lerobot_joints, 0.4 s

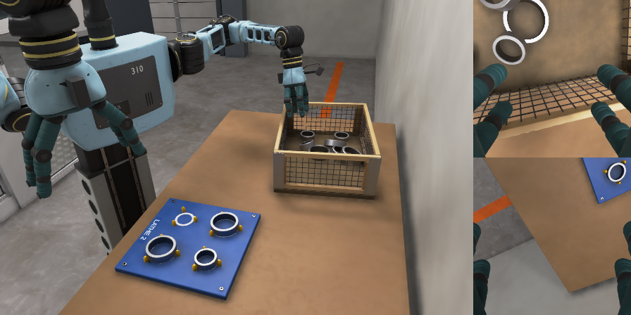R joints 143 36 -126 75 -51 102 119, 492 -254 395, 0 0 -100, 0 100 0, 112, tips 19 -66 131, 19 66 131, -19 66 131, -19 -66 131. L joints 88 120 -83 128 -82 77 -55, 324 449 175, 27 -11 -96, 43 -87 23, 72, tips 19 44 131, 19 -44 131, -19 -44 131, -19 44 131. Torso joints 731. Base. Camera 926 -385 633, -63 58 -52, 70 71 -6
{"right_j1.pos": 143.5, "right_j2.pos": 36.2, "right_j3.pos": -125.9, "right_j4.pos": 75.0, "right_j5.pos": -50.9, "right_j6.pos": 101.7, "right_j7.pos": 119.2, "right_grip.pos": 100, "right_thumb_x.pos": 18.6, "right_thumb_y.pos": -65.9, "right_thumb_z.pos": 131.1, "right_index_x.pos": 18.6, "right_index_y.pos": 65.7, "right_index_z.pos": 131.2, "right_middle_x.pos": -18.6, "right_middle_y.pos": 65.7, "right_middle_z.pos": 131.2, "right_ring_x.pos": -18.6, "right_ring_y.pos": -65.7, "right_ring_z.pos": 131.2, "left_j1.pos": 87.5, "left_j2.pos": 120.0, "left_j3.pos": -82.8, "left_j4.pos": 127.9, "left_j5.pos": -81.7, "left_j6.pos": 76.6, "left_j7.pos": -54.6, "left_grip.pos": 64, "left_thumb_x.pos": 18.7, "left_thumb_y.pos": 43.9, "left_thumb_z.pos": 131.1, "left_index_x.pos": 18.6, "left_index_y.pos": -44.2, "left_index_z.pos": 131.1, "left_middle_x.pos": -18.6, "left_middle_y.pos": -44.1, "left_middle_z.pos": 131.2, "left_ring_x.pos": -18.6, "left_ring_y.pos": 44.0, "left_ring_z.pos": 131.1, "t1.pos": 730.8, "forward.pos": 0.0, "left.pos": 0.0, "turn_left.pos": 0.0}

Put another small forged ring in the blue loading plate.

{"right_j1.pos": 143.4, "right_j2.pos": 36.2, "right_j3.pos": -126.0, "right_j4.pos": 74.9, "right_j5.pos": -51.0, "right_j6.pos": 101.7, "right_j7.pos": 119.2, "right_grip.pos": 100, "right_thumb_x.pos": 18.6, "right_thumb_y.pos": -65.8, "right_thumb_z.pos": 131.2, "right_index_x.pos": 18.6, "right_index_y.pos": 65.7, "right_index_z.pos": 131.2, "right_middle_x.pos": -18.6, "right_middle_y.pos": 65.7, "right_middle_z.pos": 131.2, "right_ring_x.pos": -18.6, "right_ring_y.pos": -65.7, "right_ring_z.pos": 131.2, "left_j1.pos": 90.0, "left_j2.pos": 123.9, "left_j3.pos": -88.0, "left_j4.pos": 117.1, "left_j5.pos": -79.8, "left_j6.pos": 74.2, "left_j7.pos": -75.1, "left_grip.pos": 64, "left_thumb_x.pos": 18.7, "left_thumb_y.pos": 43.8, "left_thumb_z.pos": 131.1, "left_index_x.pos": 18.6, "left_index_y.pos": -43.9, "left_index_z.pos": 131.1, "left_middle_x.pos": -18.6, "left_middle_y.pos": -44.2, "left_middle_z.pos": 131.2, "left_ring_x.pos": -18.6, "left_ring_y.pos": 44.8, "left_ring_z.pos": 131.0, "t1.pos": 730.7, "forward.pos": -0.2, "left.pos": 0.1, "turn_left.pos": 0.0}
